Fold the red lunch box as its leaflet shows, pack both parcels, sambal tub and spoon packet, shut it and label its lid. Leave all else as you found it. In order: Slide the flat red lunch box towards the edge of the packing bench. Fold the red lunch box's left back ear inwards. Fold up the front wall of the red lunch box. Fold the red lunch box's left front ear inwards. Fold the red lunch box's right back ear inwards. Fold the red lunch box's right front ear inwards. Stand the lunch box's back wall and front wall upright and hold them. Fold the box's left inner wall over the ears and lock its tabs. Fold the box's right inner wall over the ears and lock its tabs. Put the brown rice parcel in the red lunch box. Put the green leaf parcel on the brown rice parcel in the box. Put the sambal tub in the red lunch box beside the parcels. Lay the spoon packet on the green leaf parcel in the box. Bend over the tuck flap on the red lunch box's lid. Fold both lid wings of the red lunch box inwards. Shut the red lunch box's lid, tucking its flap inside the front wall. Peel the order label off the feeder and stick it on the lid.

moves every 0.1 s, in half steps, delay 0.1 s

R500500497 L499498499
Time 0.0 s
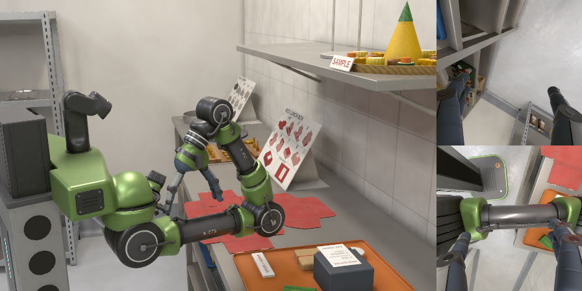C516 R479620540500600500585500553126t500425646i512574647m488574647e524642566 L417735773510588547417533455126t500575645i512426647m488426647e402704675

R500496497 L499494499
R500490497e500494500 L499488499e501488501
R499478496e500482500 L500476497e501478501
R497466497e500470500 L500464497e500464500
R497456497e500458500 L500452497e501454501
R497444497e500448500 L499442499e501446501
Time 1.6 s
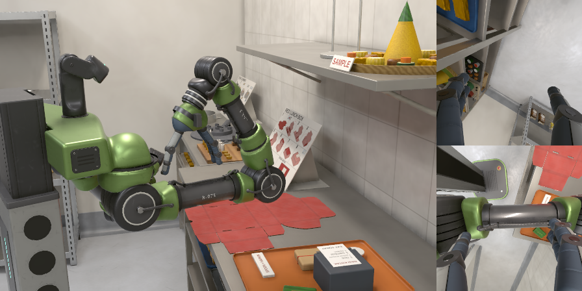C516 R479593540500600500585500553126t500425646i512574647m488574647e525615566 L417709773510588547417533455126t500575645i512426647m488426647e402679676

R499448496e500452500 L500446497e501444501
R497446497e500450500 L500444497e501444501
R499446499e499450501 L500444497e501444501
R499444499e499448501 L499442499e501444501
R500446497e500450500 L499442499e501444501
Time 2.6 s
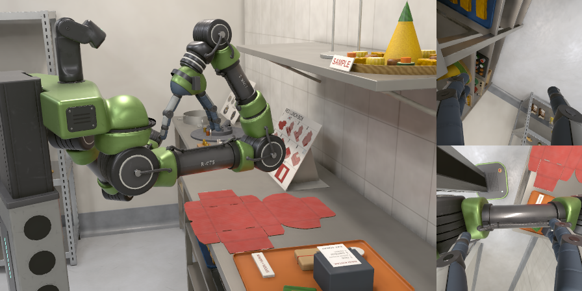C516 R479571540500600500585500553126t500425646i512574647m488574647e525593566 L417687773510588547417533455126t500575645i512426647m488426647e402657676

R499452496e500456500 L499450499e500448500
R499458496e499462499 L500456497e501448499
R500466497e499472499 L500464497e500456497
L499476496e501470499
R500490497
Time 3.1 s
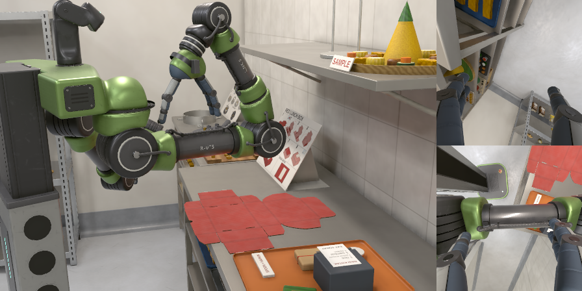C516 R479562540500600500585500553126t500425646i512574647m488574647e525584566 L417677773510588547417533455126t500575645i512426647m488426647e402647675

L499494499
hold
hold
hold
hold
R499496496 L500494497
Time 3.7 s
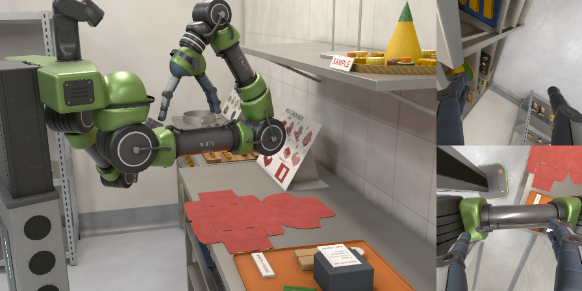C516 R479561540500600500585500553126t500425646i512574647m488574647e524583566 L417676773510588547417533455126t500575645i512426647m488426647e402645675

R499488496e500492500 L500486497e501490501
R499478496e500482500 L500476497e501478501
R499466496e500470500 L500462497e501464501
R499454496e500458500 L499452496e501454501
R499444496e500448500 L499440496e501446501
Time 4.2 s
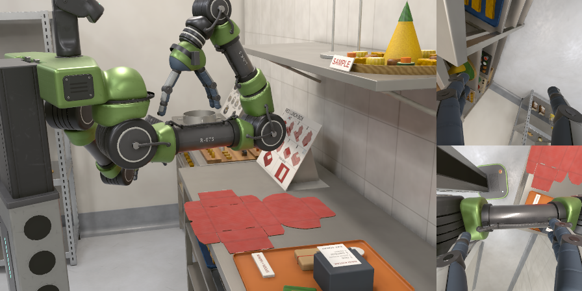C516 R479557540500600500585500553126t500425646i512574647m488574647e524580566 L417672773510588547417533455126t500575645i512426647m488426647e402642675

R499434496e500436500 L497432497e503442503
R499436496e500440500 L499434499e503442503
R499440496e500444500 L499438499e503444503
R499448496e500452500 L500446497e501446501
R500448497e499452501 L500446497e501446501
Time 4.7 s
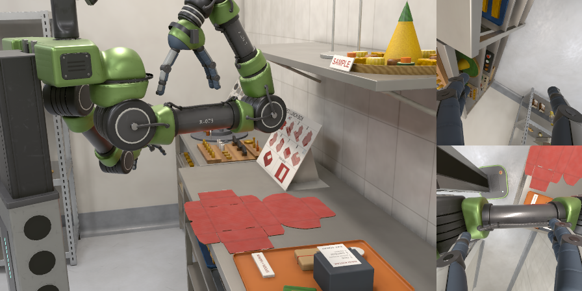C516 R479545540500600500585500553126t500425646i512574647m488574647e525568566 L417660773510588547417533455126t500575645i512426647m488426647e402631676

R500446497e499450501 L500444497e501446501
R499446496e499450501 L500444497e501446501
R499448496e500452500 L500446497e501446501
R499450496e500454500 L499448496e501446501
R499448496e500452500 L499444496e501446501
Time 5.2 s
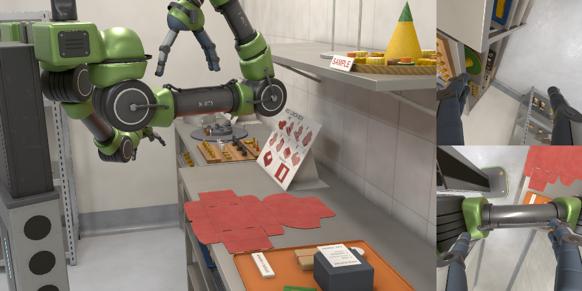C516 R479534540500600500585500553126t500425646i512574647m488574647e525557566 L417649773510588547417533455126t500575645i512426647m488426647e402621676

R499448496e500452500 L499444496e501446501
R499446496e500450500 L499442499e501444501
R499448496e499452501 L499446499e501444501
R499446496e499452501 L499446499e501444501
R499448496e499452501 L500446497e501444501
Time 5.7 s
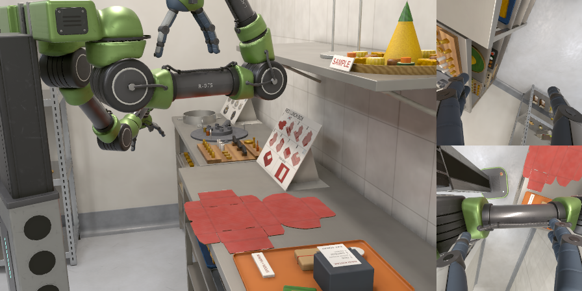C516 R479523540500600500585500553126t500425646i512574647m488574647e525546566 L417638773510588547417533455126t500575645i512426647m488426647e402610676

R499444496e500448500 L499442496e501444501
R499446496e500450500 L499444496e501444501
R499444496e500448500 L499442496e501444501
R499446496e500450500 L500442497e501444501
R499446496e499450501 L500444497e501444501
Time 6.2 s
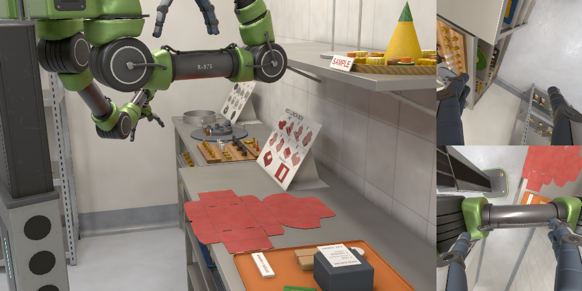C516 R479512540500600500585500553126t500425646i512574647m488574647e525535566 L417627773510588547417533455126t500575645i512426647m488426647e402599675

R499450496e499454501 L500446497e501444501
R499456496e499460501 L500454497e501446499
R499466496e499472499 L499464496e501454499
R499478496 L499476496
hold
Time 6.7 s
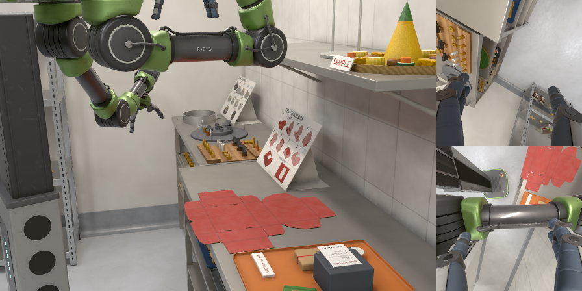C516 R479503540500600500585500553126t500425646i512574647m488574647e525525566 L417618773510588547417533455126t500575645i512426647m488426647e402588675

hold
hold
hold
B499505496
B498515489
B498526481
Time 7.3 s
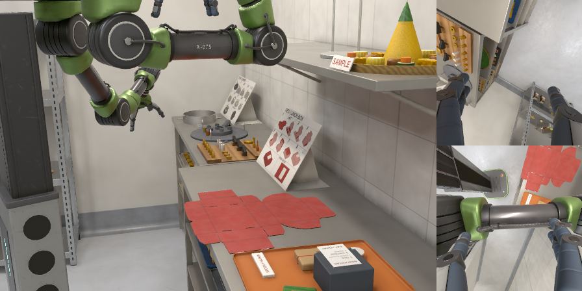C516 R478502540500600500585500553126t500425646i512574647m488574647e524524566 L418617773510588547417533456126t500575645i512426647m488426647e402586676

B497536474
B496544468
B496550464
B496555460
B496557458
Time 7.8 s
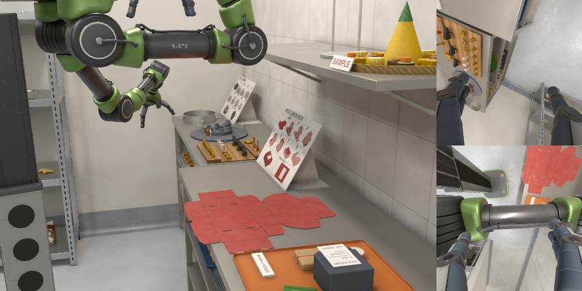C516 R462502550500600500590500543126t500425646i512574647m488574647e512524569 L429617788516588545412533466126t500575645i512426647m488426647e402586691

B496558457
B496556459
L500496497 B496552461
B496547465
B497540471
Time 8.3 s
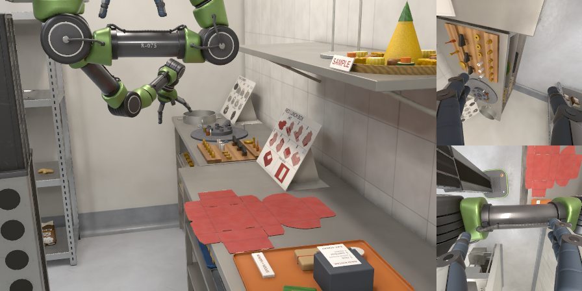C516 R443502565500600500596500528126t500425646i512574647m488574647e496524576 L448618806522588542408533480126t500575645i512426647m488426647e406586714

B497531477
B498521484
B499511492
hold
hold
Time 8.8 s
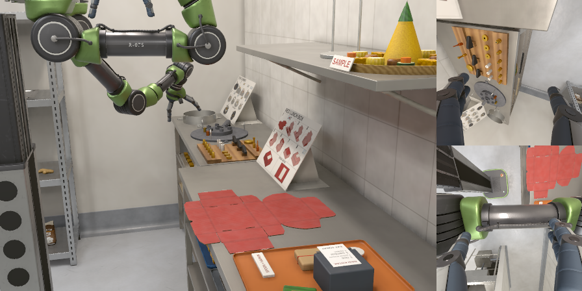C516 R436502572500600500598500522126t500425646i512574647m488574647e488524579 L456617812525588541407533485126t500575645i512426647m488426647e409587724

hold
hold
hold
hold
hold
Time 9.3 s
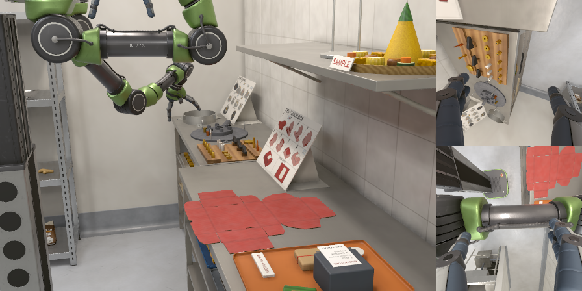C516 R437502572500600500598500522126t500425646i512574647m488574647e488524580 L456617811525588541407533485126t500575645i512426647m488426647e409586724

hold
hold
hold
hold
hold
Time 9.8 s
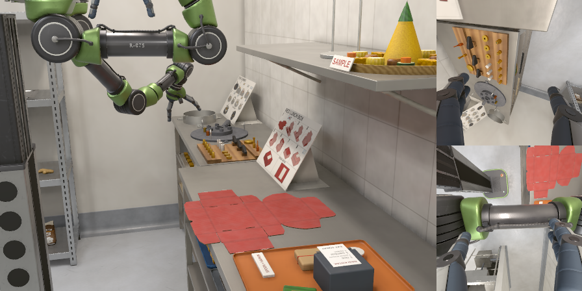C516 R437502571500600500598500522126t500425646i512574647m488574647e488524580 L456617811525588541407533486126t500575645i512426647m488426647e409586724

R497500500t500501500i500499500m500499500 L499498499t500499500i500501500m500501500
R498504504501506507500t500509500i500491500m500491500 L500500494500502500500t500491500i500509500m500509500
R502508511504514516500t500512500i500488500m500488500 L503502489500504500500t500488500i500512500m500512500
R509516524509528530500t500511500i500489500m500489500 L508506479501508499500t500489500i500511500m500511500
R518522538514540542500t500510499i500490499m500490499 L515510469501510499500t500489500i500511500m500511500
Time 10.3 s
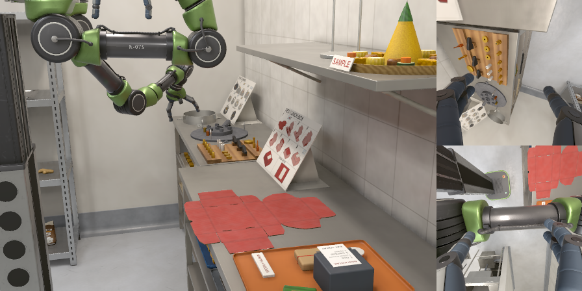C516 R437503573495600501598505518112t500435646i512564647m488564647e488526580 L456618811526588540407533487113t500566646i512436647m488436647e409587724

R528528548515550552500t500511500i500489500m500489500 L520516457501514499500t500489500i500511500m500511500
R538530552516554556500t500511500i500489500m500489500 L525518450504518499500t500489500i500511500m500511500
R547534554515556557500t500512500i500488500m500488500 L528524442504522499500t500489500i500511500m500511500
R555538553516556556500t500507500i500497500m500497500 L528526436504526499500t500489500i500510500m500510500
R565546549516556556500t500506500i500496500m500496500 L530528432503526497500t500495500i500504500m500504500
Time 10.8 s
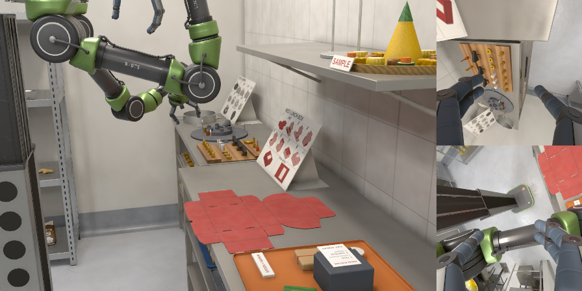C516 R443508585462591518590541486080t500450646i512548647m488548647e484548572 L461622802531587539406534498082t500550646i512451647m488451647e408591718

R573552547516556556500t500502500i500497500m500497500 L528528430503526497500i500502500m500502500
R582560544518554554500t500504500i500496500m500496500 L531526430504526499500t500496500i500503500m500503500
R588568542519552553500t500501500i500499500m500499500 L531526430504528499500t500488498i500509499m500509499
R589578537522552553500t500511499i500493500m500493500 L531526430504528499500t500498500i500502500m500502500
R589588535523550552500t500501500i500498500m500498500 L530528432503528497500
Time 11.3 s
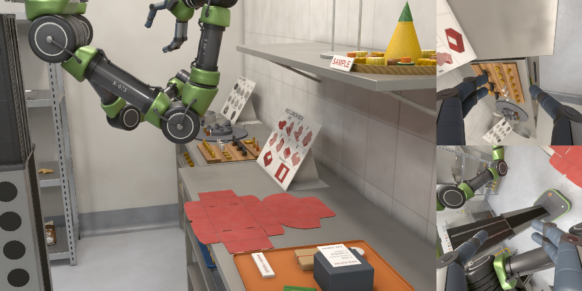C516 R459519595442567546557574464073t500455646i512545647m488545647e471573564 L468628788539586534408535517064t500540645i512459646m488459646e405598708

R588596533524548549500t500506500i500495500m500495500 L531528433503526497500
R584602532525548548500t500496500i500501500m500501500 L531528433503526497500
R578606534526548546500 L534530433504526499500
R575610537528548545500 L534530433504528499500
R568610541528546545500 L534528433504528499500
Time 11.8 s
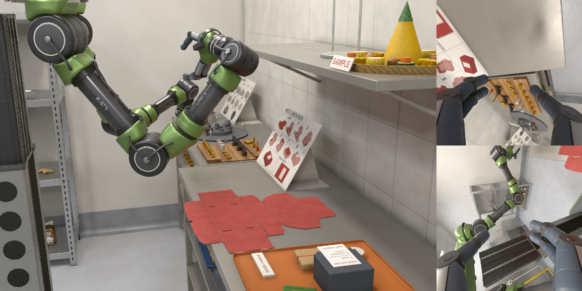C516 R477539603444535575513593467068t500457645i512542647m488542647e450593561 L475634774546584529413535535070t500544646i512457647m488457647e401602699

R562610543526548546500 L532530435501528499500
R558610545525548548500 L532528435501526499500
R553612546524548549500 L532530435503526497500
R551610546521548552500 L534530433503526497500
R549612544516548553500 L532530435503526497500
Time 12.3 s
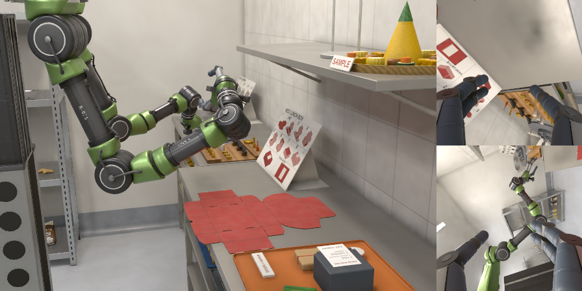C516 R491561613466503594473595488069t500456645i512543647m488543647e426606563 L483640761551583521422535552070t500544646i512457647m488457647e398605692

R546612541512548554500 L532530435503526497500
R545612537509546557500 L534528433503526497500
R541614533506544557500 L532528432504526499500
R541616527503544560500 L532528432504526499500
R542622521501544559500 L531528433503526497500
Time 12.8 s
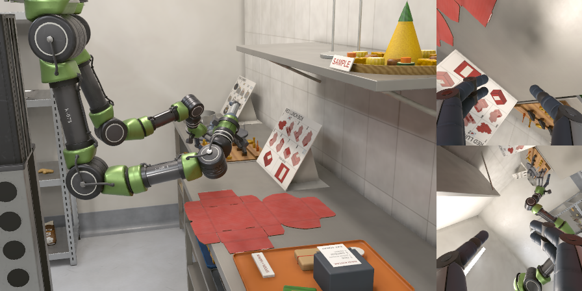C516 R501583621501488599437577510069t500456645i512543647m488543647e405610566 L490647747555582513433534566070t500544646i512457647m488457647e396607687

R542626516499544561500 L531528433503528497500
R541632509498544562500 L531528433503528497500
R541634503495544562500 L532528435503528497500
R540636496493544563500 L532528435503526497500
R541636489492544562500 L534528433504526499500
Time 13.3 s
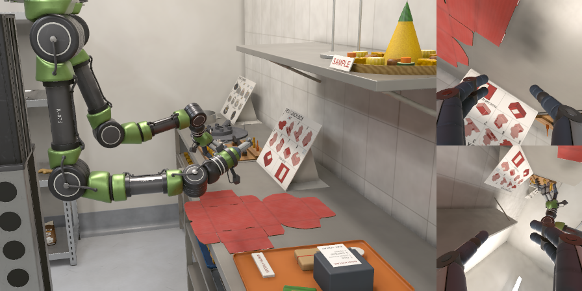C516 R511610624534497594416545532069t500456645i512543647m488543647e393611565 L497653733558581504448533579070t500544646i512457647m488457647e394607684

R543634485491546560500 L534528433504526499500
R545632481489546559500 L534528433504528499500
R543622479488542558500 L535528435503528497500
R540612479488540555500 L534528436503528497500
R539602480488538552500 L535528435503526497500
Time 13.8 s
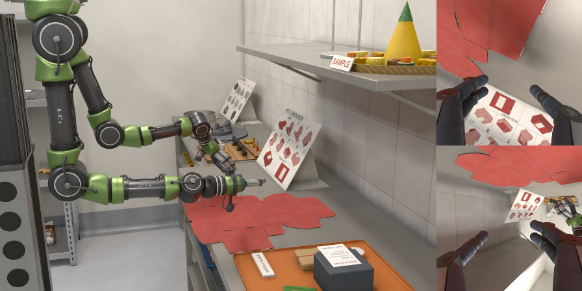C516 R522638620558522579418512557069t500456645i512543647m488543647e392611565 L505659719559581495464531588070t500544646i512457647m488457647e395607681

R538598482490536551500 L535530435504526499500
R537590484488536552500 L535528435504526499500
R537586487489534553500 L534528436504526499500
R536576491488534555500 L532528438501526499500
R534568498488532558500 L528526442501524499500
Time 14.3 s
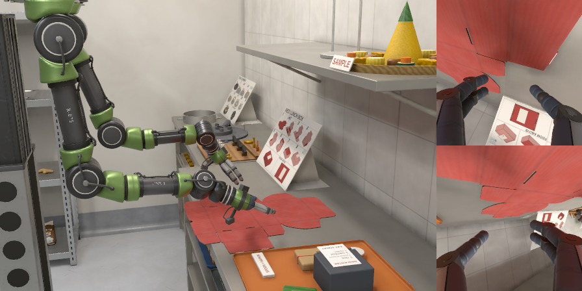C516 R530658617562549561435489576069t500456645i512543647m488543647e402611568 L512665706558581487482529594070t500544646i512457647m488457647e399607679

R527556508488530560500 L525520450501520499500
R519544515489526562500 L519516458501516499500
R509528516489520553500 L513512469501512499500
R502514514493514542500 L507508478501508499500
R498504510496508525500
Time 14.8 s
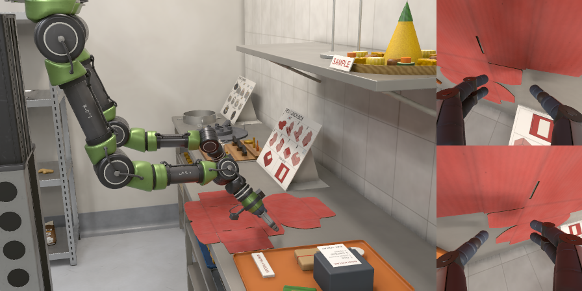C516 R535669618547576545459474587069t500456645i512543647m488543647e421607576 L517669697556580480494528596070t500544646i512457647m488457647e402606678

R496500504498504513500
R497498500
L499498499
hold
hold
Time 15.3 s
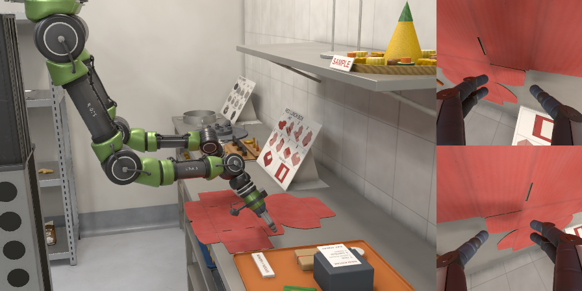C516 R534670619542580543463472589069t500456645i512543647m488543647e426605578 L517670696556580480495527596070t500544646i512457647m488457647e402606678

hold
hold
L496496498
hold
R496498498
hold
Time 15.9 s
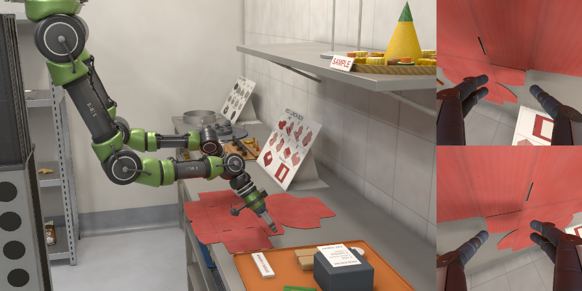C516 R535670619542580543463472589069t500456645i512543647m488543647e426605578 L517670696556580480495527596070t500544646i512457647m488457647e402606678

hold
R499498499
hold
R497502497 L499504499500502500500
R497512494 L497514494
R495520491 L498522491
R493524490 L493524490499500499500
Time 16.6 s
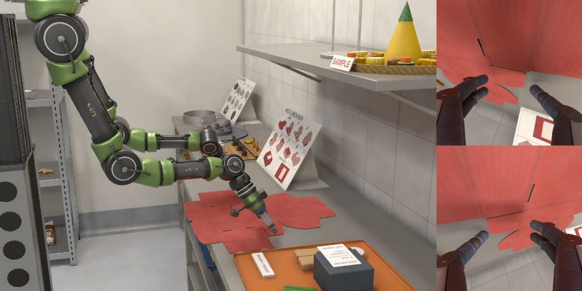C516 R534671618542580543463472589069t500456645i512543647m488543647e425605578 L517671695556580479496528596070t500544646i512457647m488457647e402606678

R488522490 L489520491
R482514492 L482514492
R472508493 L472508490
R456506491 L457508488
R437506488 L435508486
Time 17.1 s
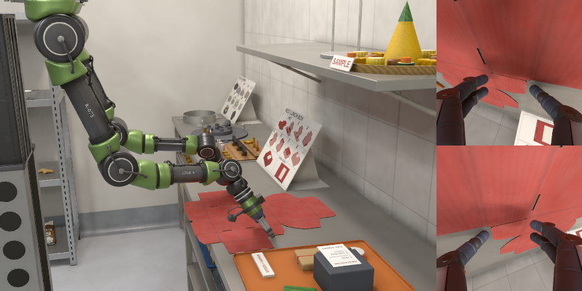C516 R532673617542580543463472589068t500457645i512543647m488543647e424606577 L515673694557580480496527596069t500543646i512457647m488457647e400606677

R416506483 L414508484t500502500
R404506482t500498501 L403506481
R404506482 L402506482
R418506485 L417506484t500503500
R438506489t500497500 L438506489
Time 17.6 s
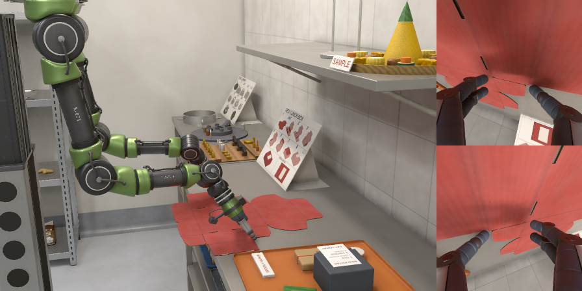C516 R516673613543580542463473589068t500457646i512543647m488543647e409610572 L499674690557580480496527596069t500543646i512457647m488457647e385610675

R461506493 L461506493t500503500
Rt500497500 L478506496t500503500
Rt500497500
Lt500503500
R493506498 Lt500504500
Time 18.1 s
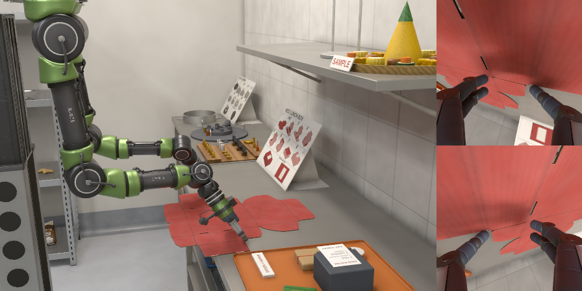C516 R510673612543580542463473589069t500457646i512543647m488543647e402611569 L493674689557580480496527596069t500543645i512457647m488457647e377611674

L493506498
R493504498t500503500i500496500m500496500
R493496498t500505500i500495500m500495500 L493498498
R490484504500500503500 L497490500497500503500
R464468525493502504500t500505500i500495500m500495500 L518476505497508508500
R432458550483506502500t500505499i500496499m500496499 L545462510494518514500
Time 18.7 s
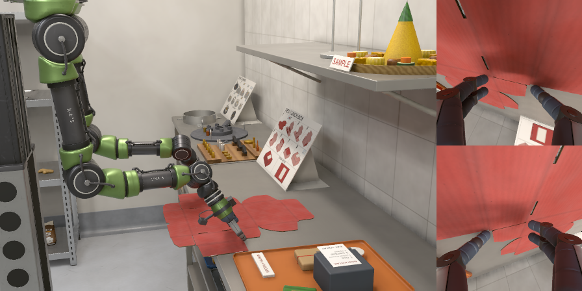C516 R509673612542580542463473589061t500460646i512539647m488539647e402611568 L492673689556580479496528596071t500545645i512457647m488457647e377611674

R395466570477512502500t500512498i500491499m500491499 L570456511488530519500t500498500
R375482577477516499500t500503500i500498500m500498500 L582458509479540522500
R361502574478518496500t500498500i500501500m500501500 L580466507472546520500
R359518565479518495500t500495501 L572476504467550517500
R381530548483514497500i500502500m500502500 L558488504464552514500t500499500
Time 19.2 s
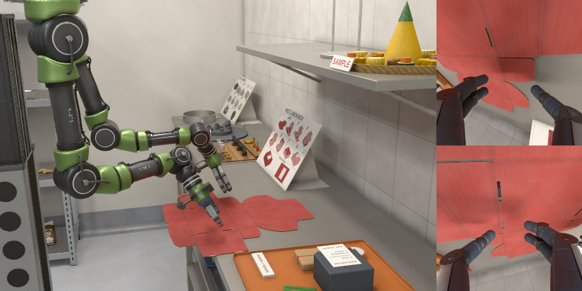C516 R490668624544585527471485594049t500467645i512533646m488533646e397611567 L505666690540583461512538592071t500545645i512457647m488457647e396607679

R413536529 L545500502463550510500
R448538515t500499500 L527510497469540507500
R474536505 L516520491476526503500
R490528501 L506520489
R496520498 L500516489
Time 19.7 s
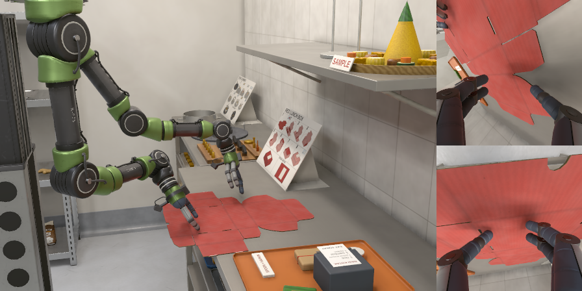C516 R473675631548586518476493597054t500464645i512535646m488535646e396611566 L514667690517572433534559573070t500544645i512457647m488457647e417597688

L498510486
L496504481500500500500
L494502467
L495500453
Rt500500501 L494498443
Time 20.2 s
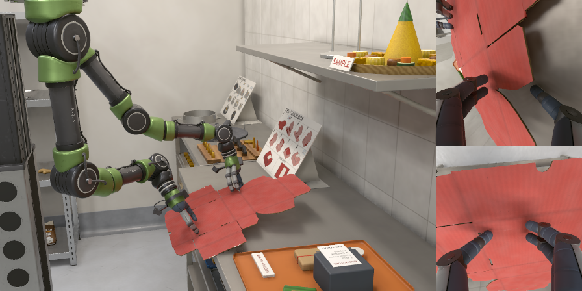C516 R473677631547586518476493597054t500463645i512535646m488535646e396611567 L514669686515571431536561571070t500544645i512457647m488457647e419597688

L494498440
R500496500500500500500 L493498452
R500488500 L496498463
R500474500
R504464502
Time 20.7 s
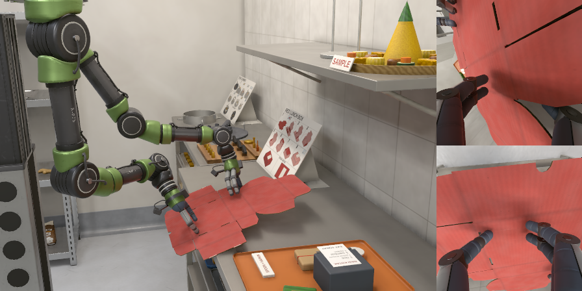C516 R473677631547586518476493597054t500464646i512535646m488535646e396611567 L513669676515571431536561571070t500544645i512457647m488457647e416599684

R532466506502500496500
R565472514503500492500
R591482519503500489500
R602488522505500487500
R591500519503500489500
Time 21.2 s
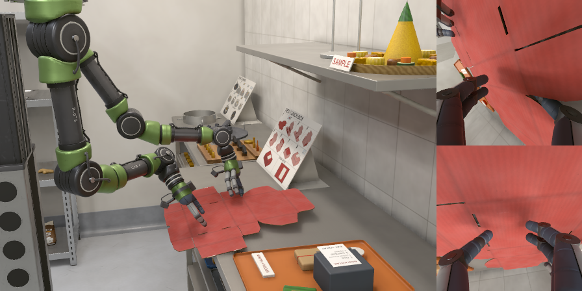C516 R481671633550585519476493597055t500463646i512535646m488535646e399611570 L513669675515571431536561571070t500544645i512457647m488457647e415599683

R573514514
R544526509 Lt500499500
R520530504 L496498498499500499500
R506526500t500500499 L496496498496500496500
R499524499 L494494500492500491500
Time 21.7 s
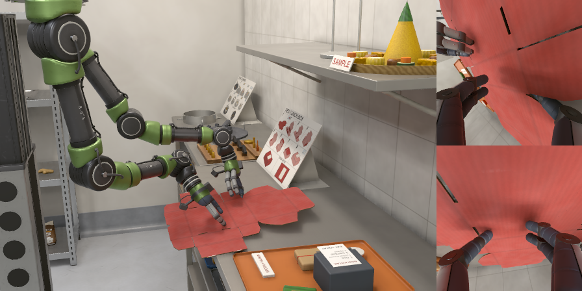C516 R495674636554582520476492597054t500463646i512535646m488535646e406610578 L513669675515570431536561570071t500545645i512457647m488457647e415599683

L491488502488502484500
Ri500501501 L486480505484502477500t500497500
L477468505483504470500t500496500
Ri500501502 L470460503484506465500t500495500
Rt500501501i500501502 L462456500487508463500
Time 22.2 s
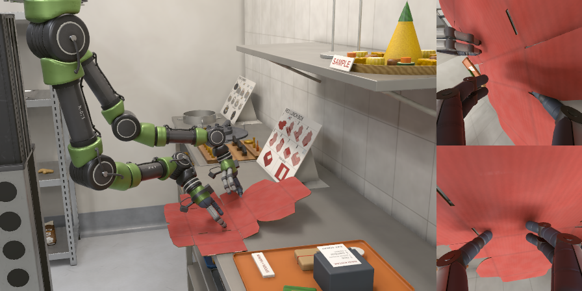C516 R496675636554581520475492597055t500463645i512535645m488535646e406609578 L511667675522562424544563564073t500547645i512457647m488457647e409602684

L453456497490508463500t500494500
L448458494493506463500
Ri500502502 L441464492494504462500t500493500
L435472489496502466500
L431478487497502470500t500493500
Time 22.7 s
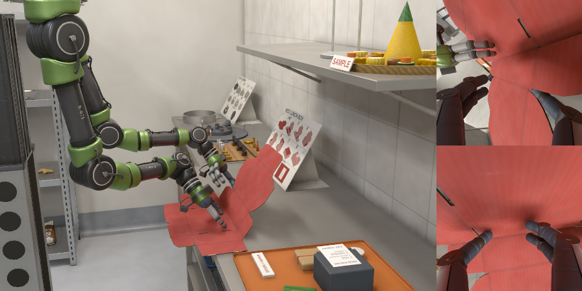C516 R495675636554581520475492597055t500463645i512535646m488535646e406609578 L502659675533549419562553557072t500546646i512457647m488457647e392608681

L430488486498502474500t500493500
L431496485498500477500t500493500
Ri500503502 L444502486498500483500t500493500
L459506489498500489500
L487502495500500497500
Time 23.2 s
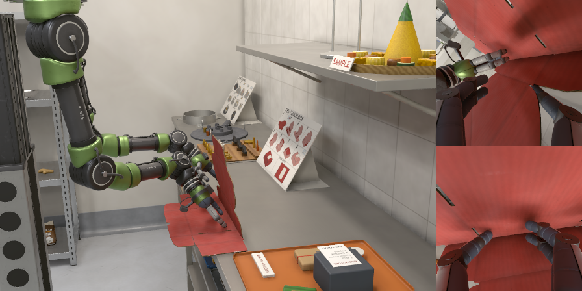C516 R495675636554581521475492597055t500463646i512535646m488535646e406609578 L489656673541541418571542556069t500543646i512457647m488457647e375611675

L513500502500500506500
L549500509501500516500t500496499
L576504514502500526500t500498499
Ri500504501 L591516516504500537500
L593528515505498547500t500501500
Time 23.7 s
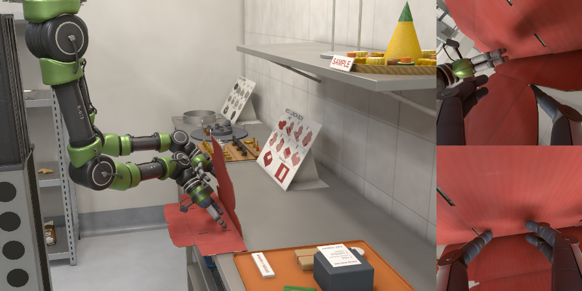C516 R495675636554581521475492597054t500463646i512535647m488535646e406609578 L493656673539542418570545556065t500539645i512457647m488457647e380610677

Rt500501500 L583536510504490551500t500502500
L568536505502486550500
L547530503501484540500t500503500
L531520501502486528500
L515512502
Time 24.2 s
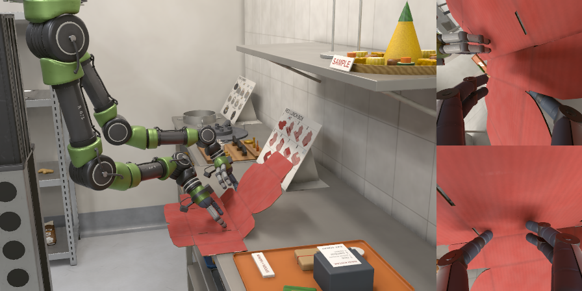C516 R496675636554581521475492597054t500464645i512535646m488535646e406609578 L509663675527554421548564560068t500542645i512457647m488457647e404604684

L506506500502496509500
hold
hold
hold
hold
